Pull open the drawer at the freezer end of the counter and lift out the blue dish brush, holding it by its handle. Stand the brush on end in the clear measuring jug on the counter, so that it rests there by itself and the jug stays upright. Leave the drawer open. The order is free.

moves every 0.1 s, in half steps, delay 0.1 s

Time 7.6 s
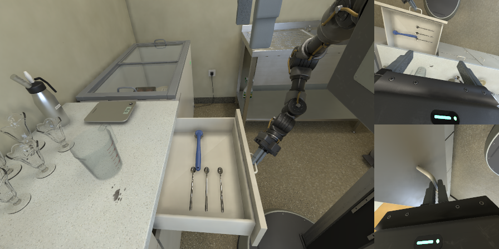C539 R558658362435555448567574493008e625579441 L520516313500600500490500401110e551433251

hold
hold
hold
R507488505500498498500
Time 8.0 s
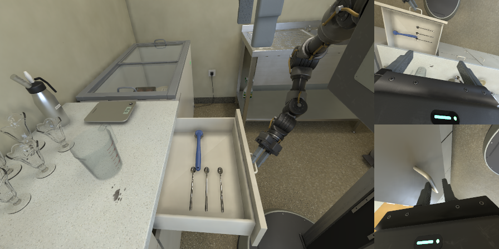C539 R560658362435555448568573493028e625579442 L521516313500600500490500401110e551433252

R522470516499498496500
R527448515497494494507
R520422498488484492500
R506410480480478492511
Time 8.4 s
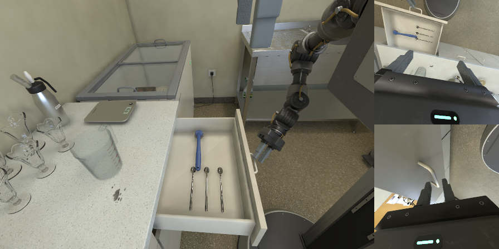C539 R564650364439556444571570494028e624569450 L520516313500600500490500401110e551433251

R494408471476474492500
R478410472478474490506
R459414479485478485500
R436430496494486481503
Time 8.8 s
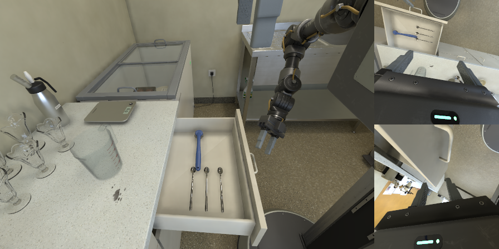C539 R562630359455550426577564497045e614558457 L520516313500600500490500401110e551433251

R416454517508496480500
R403478533518506480500
R398494542525512481500
R399502544527516480503
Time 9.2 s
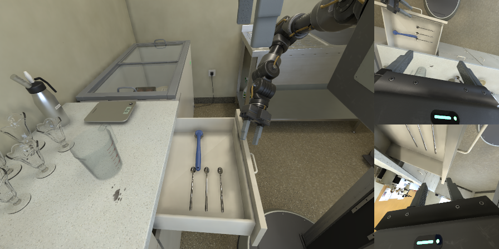C539 R543622363464562430586551501048e601555459 L520516313500600500490500401110e551433252

R403504546529516480500e414506486
R403504546529516482500
R405504545529516482500
R410510542531516480503
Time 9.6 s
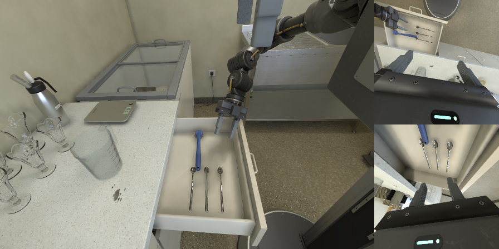C539 R521622373466580450592539500051e582557455 L520516313500600500490500401110e551433252

R418520539530514478500
R430538530526512477500
R449558520525512473500
R467578510523510471500
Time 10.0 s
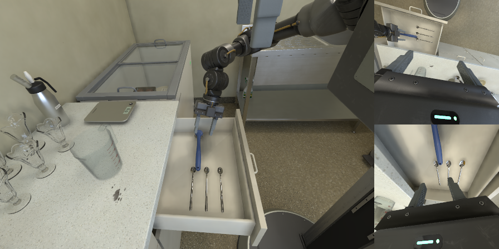C539 R504628381477593470597523496054e560559443 L520516313500600500490500401110e551433251

R485592499519508470500e426520433
R499590494515506473500e437512439
R503570493513504481500
R505546495508504488500
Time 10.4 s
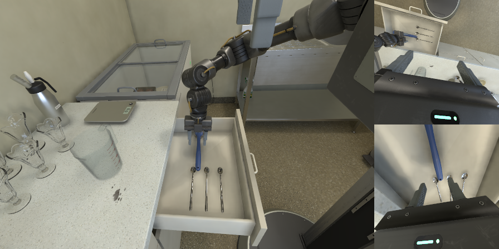C539 R501646381496599484600503493054e547563430 L520516313500600500490500401110e551433251

hold
hold
R502500502
hold
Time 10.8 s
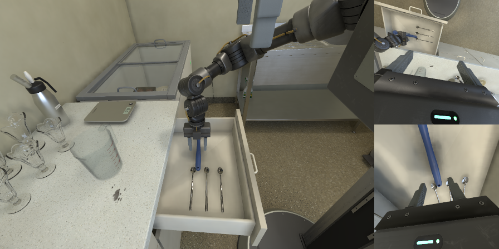C539 R502650381499599486600500491054e546564429 L520516313500600500490500401110e551433252

hold
R499522496
R498546492500500500496
R498562490
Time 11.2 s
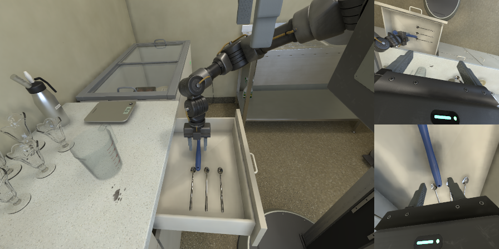C539 R502654381499599486600500491054e546566427 L520516313500600500490500401110e551433251

R498564488
R498552492
R501538494
R499520496
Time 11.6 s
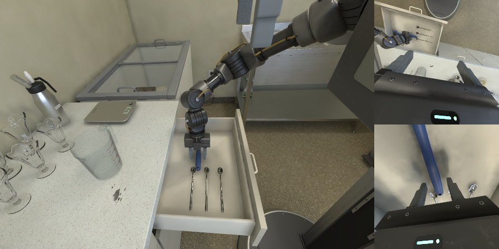C539 R501666379499599486600500491050e546572421 L520516313500600500490500401110e551433251

hold
hold
R502500502500500500460
R500500502500500500460
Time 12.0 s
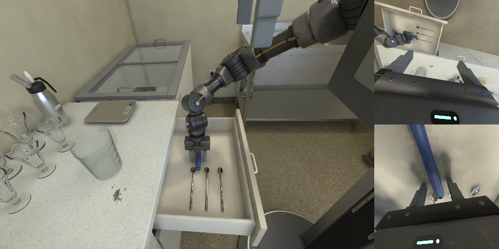C539 R501668378499599486600500491050e546572421 L520516313500600500490500401110e551433251

R500500500500500500460
R500500500500500500466
hold
hold
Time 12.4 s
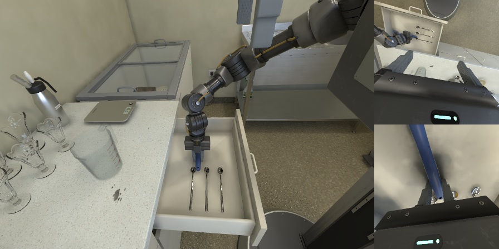C539 R501668378499599486600500491024e546572421 L520516313500600500490500401110e551433251

hold
hold
R500472500
R500440498496500501500
R497414496489500504500
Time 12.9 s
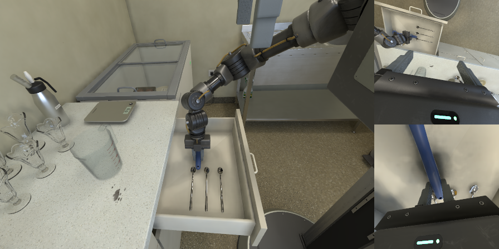C539 R501662378499599485600500491024e546570424 L520516313500600500490500401110e551433251

R497396494480498510500
R496386493472498512500
R498384492468498512500e539456566
R494384489466498515500e541456561
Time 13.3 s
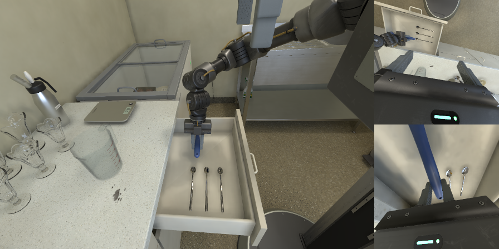C539 R500638377490594467599507491024e553561437 L520516313500600500490500401110e551433251

R489386486466498515500e536460550
R482384483466498513500
R476386480468498512500
R469390476472498512500
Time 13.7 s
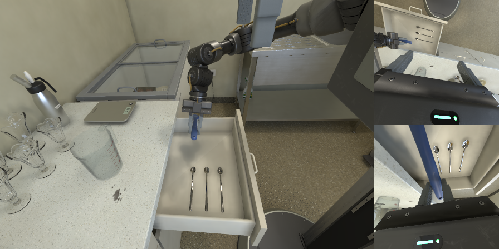C539 R497614374482581445598515490024e560553446 L520516313500600500490500401110e551433251

R462390473474498511500
R457394468476498511500
R455398466476500511500
R452402465478500511500
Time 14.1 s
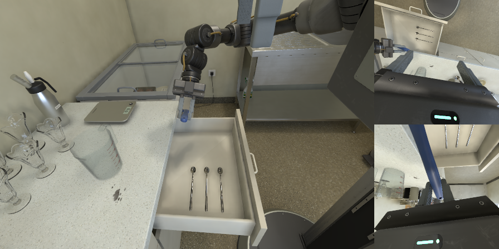C539 R488591367476568431597521487024e557549447 L520516313500600500490500401110e551433251

R448400465480500510500
R448404465481498508500
R448404463479498508500
R446406462480500510500
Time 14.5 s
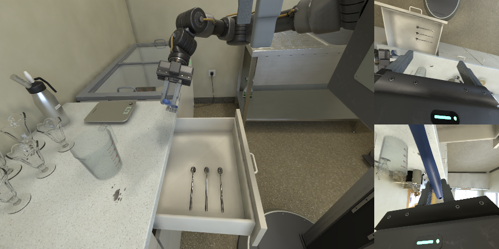C539 R477569359473555421596525485024e549545442 L520516313500600500490500401110e551433252

R443408460480500510500
R437412457478500511500
R432420454478500511500
R427428449478500511500
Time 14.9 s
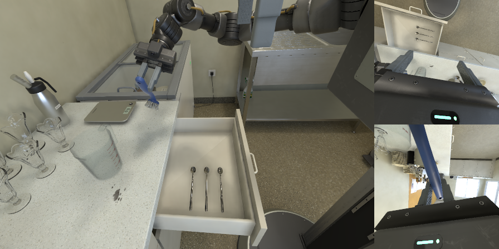C539 R463550350470539413594529481024e539542434 L520516313500600500490500401110e551433252

R420436446478500511500
R415446443476500511500
R413456444476500511500
R413466444478500511500
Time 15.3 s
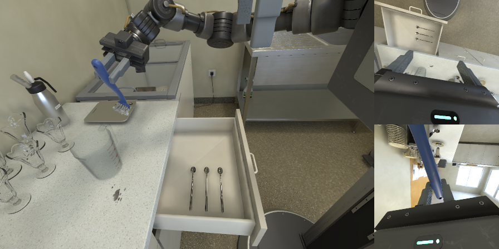C539 R445538338469520407591533476024e526538419 L520516313500600500490500401110e551433252

R418476447479500508500
R432486454483502507500
R451494467489502506500
R475498485
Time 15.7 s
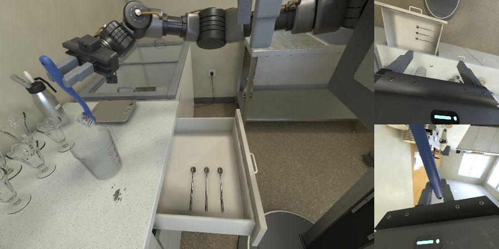C539 R430534328468506405590534472024e517533402 L520516313500600500490500401110e551433252

hold
R500500502
R500500502498500500500
hold
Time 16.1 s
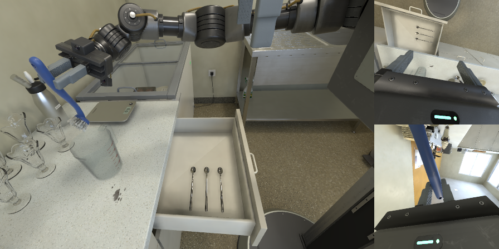C539 R429534328468505405589535471024e517532400 L520516313500600500490500401110e551433252

hold
hold
hold
R502522502
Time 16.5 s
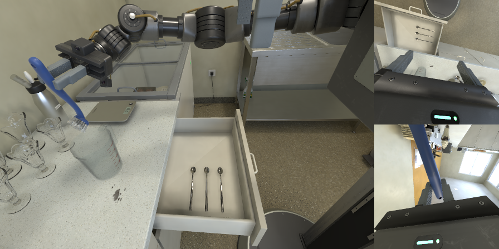C539 R429534328468504405589534471024e517532400 L520516313500600500490500401110e551433251

R502550500
R500576500
R498590500
R500598500
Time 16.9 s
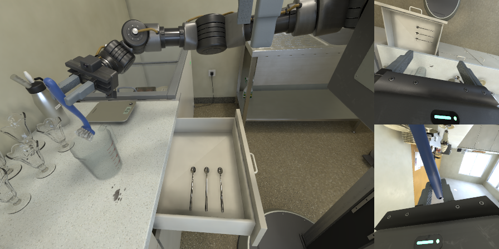C539 R429549328468504405589534472024e517539398 L520516313500600500490500401110e551433251

R500598498
R502592498
R500582500
R500566500
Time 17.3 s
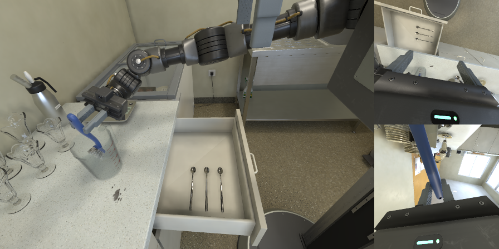C539 R429569328468504405589534471024e517545391 L520516313500600500490500401110e551433251

R500544500
R500530500
R500522498
R500512500
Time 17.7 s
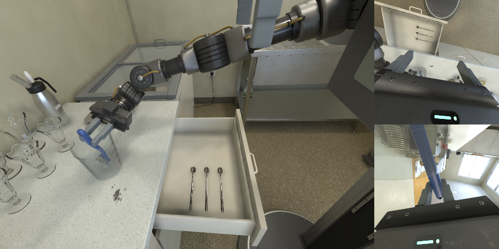C539 R429577328468504405589535471024e516547385 L520516313500600500490500401110e551433252

hold
hold
R502500500500500500531
hold
hold
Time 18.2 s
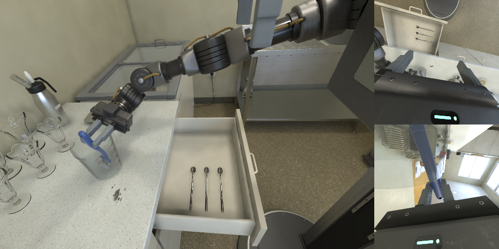C539 R429578328468504405589535471024e517547385 L520516313500600500490500401110e551433251

R500498500
hold
hold
hold
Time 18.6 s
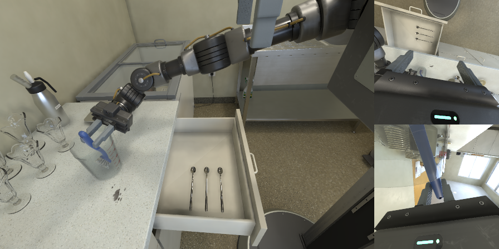C539 R429578328468504405589535471046e517547385 L520516313500600500490500401110e551433251

hold
hold
hold
R504498511
R513496534
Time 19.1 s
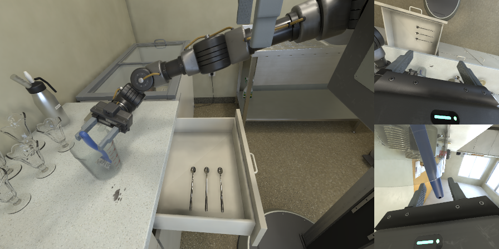C539 R429578328468504405589535471055e517547386 L520516313500600500490500401110e551433251

R520490561500500500503
R528482582
R533476593500500500508
R532474591
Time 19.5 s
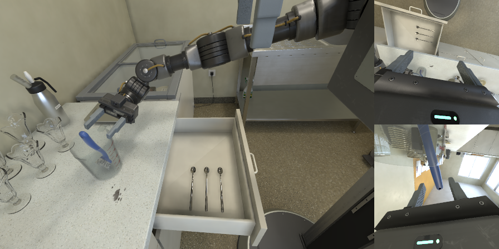C539 R435574345468505406589535471063e522549404 L520516313500600500490500401110e551433251

R528474578
R521480555
R513488534
hold
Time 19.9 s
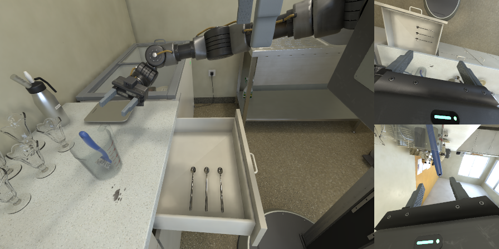C539 R439570358468505406589535471063e527547415 L520516313500600500490500401110e551433251

R500498502500500500503
hold
hold
hold
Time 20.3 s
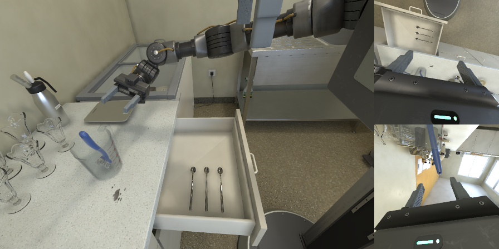C539 R439570359468505406589534471066e527547416 L520516313500600500490500401110e551433251

hold
hold
hold
hold
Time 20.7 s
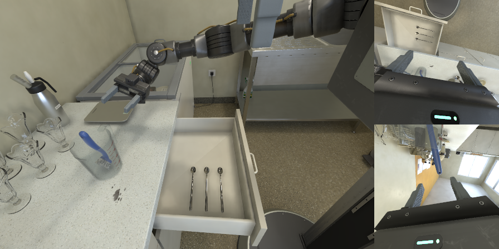C539 R439570359468505405589534471066e527547416 L520516313500600500490500401110e551433251

hold
hold
hold
hold
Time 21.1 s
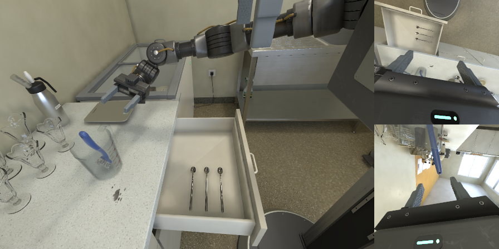C539 R439570358468505405589534471066e527547416 L520516313500600500490500401110e551433251

done
